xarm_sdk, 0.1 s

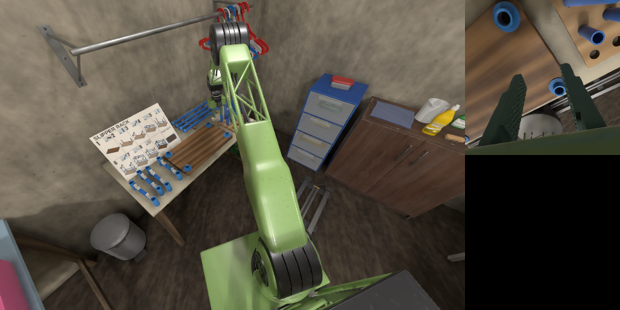R 1013 -66 145, 0 0 -100, 23 -97 0, 44. Base. Camera 14 169 890, 62 -22 -75, -33 -95 0
arm.set_servo_cartesian([1012.5, -66.3, 145.1, -179.9, 0.1, 13.1])
arm.set_gripper_position(360)
base.move(0.0, 0.0, 0.0)

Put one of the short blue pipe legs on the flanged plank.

arm.set_servo_cartesian([1030.7, -105.7, 143.1, -179.9, 0.1, 22.1])
arm.set_gripper_position(307)
